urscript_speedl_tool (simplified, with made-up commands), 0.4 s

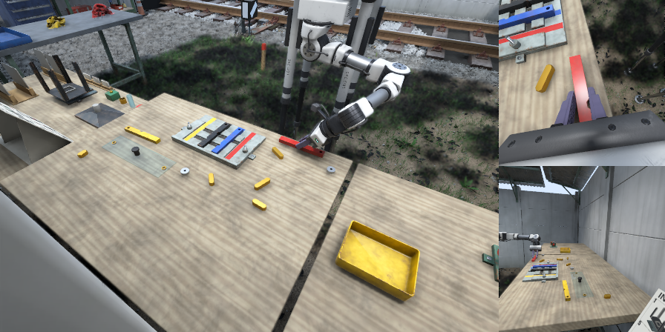R 200 584 728, -53 77 35, 54 -1 84, 24. Base. Camera 615, 0 70 72, 100 0 0

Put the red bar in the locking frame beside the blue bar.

speedl(in_tool([0.131, -0.041, -0.049, 0.39, -0.01, -0.49]), a=5)
rq_move(255)
set_base([0.000, 0.000, 0.000])
